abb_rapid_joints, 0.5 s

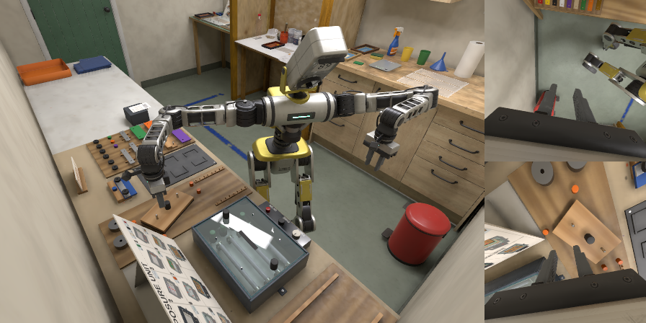R joints 90 95 -82 88 -90 98 68, 322 -578 151, 0 0 -100, -97 -24 0, 32. L joints 122 64 -105 129 -70 92 -5, 323 232 202, 0 -1 -100, -93 -37 0, 32. Torso joints 383. Base. Camera 1034 -423 888, -76 15 -64, 18 98 1
T_ROB_R: MoveAbsJ [89.6,95.2,-81.5,87.5,-90.1,98.2,68.3], vmax, fine, tool0;
T_ROB_R: g_MoveTo 31.6;
T_ROB_L: MoveAbsJ [122.3,64.1,-104.9,128.9,-70.2,92.3,-5.0], vmax, fine, tool0;
T_ROB_L: g_MoveTo 32.5;
Set_torso [383.1];
Set_base [0.0,0.0,0.0];

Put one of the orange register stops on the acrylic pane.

T_ROB_R: MoveAbsJ [86.4,94.6,-82.9,75.7,-90.7,93.4,35.4], vmax, fine, tool0;
